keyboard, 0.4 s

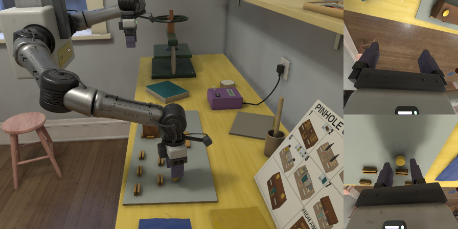R -7 551 707, 0 100 0, 27 0 -96, 42. L -189 286 1284, 0 100 0, 6 0 -100, 94. Base. Camera 607, -1 46 89, 100 3 0

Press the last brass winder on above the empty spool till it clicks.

R> f23 w1
